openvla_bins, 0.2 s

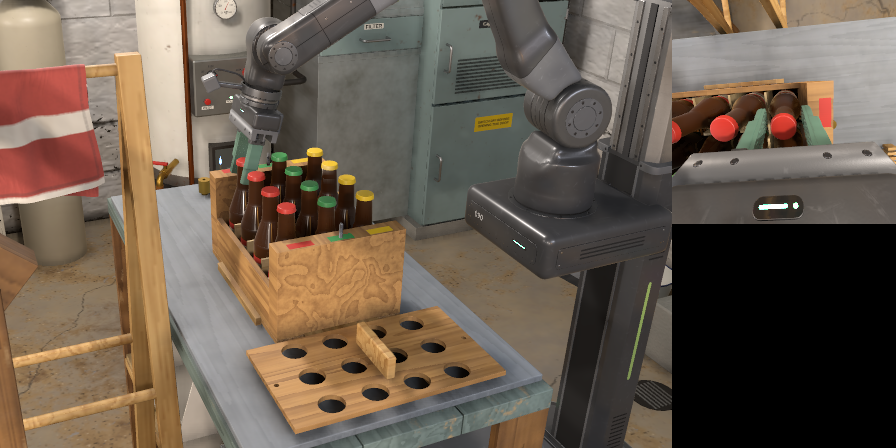R -160 -89 1412, -25 91 33, -42 -41 81, 43. Base. Camera 741, 3 -90 -44

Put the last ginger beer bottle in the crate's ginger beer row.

128 128 128 128 128 128 118 128 128 128
